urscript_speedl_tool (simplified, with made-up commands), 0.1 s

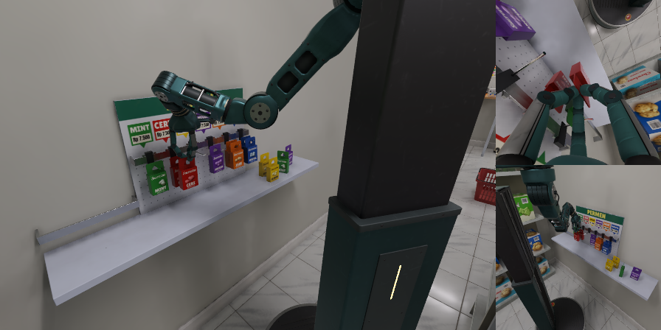R -212 275 757, -4 100 4, -28 2 -96, 1, tips 0 -7 153, 10 6 153, -7 4 152. Base. Camera 508, -1 38 92, 100 3 0

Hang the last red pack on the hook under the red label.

speedl(in_tool([0.002, 0.007, -0.004, 0.06, 0.02, -0.03]), a=5)
rq_move(255)
set_thumb([0.000, 0.000, 0.000])
set_index([0.000, 0.000, 0.000])
set_middle([0.000, 0.000, 0.000])
set_base([0.000, 0.000, 0.00])
